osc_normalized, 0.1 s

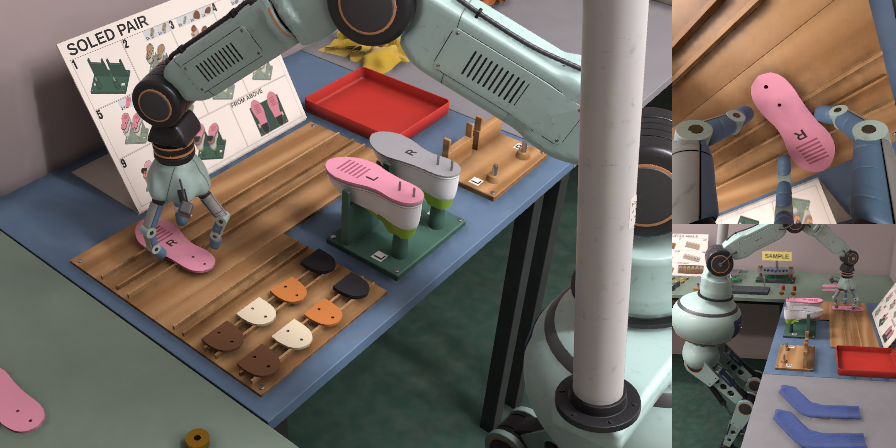R 554 233 33, 0 0 -100, 89 45 0, 78, tips 0 -47 147, 41 24 147, -41 24 147. Base. Camera -300 861 849, 52 -60 -61, -75 -66 1

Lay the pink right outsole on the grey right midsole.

[0.001, 0.001, -0.018, 0.000, 0.000, 0.000, -0.10, 0.000, 0.000, 0.000, 0.000, 0.000, 0.000, 0.000, 0.000, 0.000, 0.000, 0.000, 0.000]
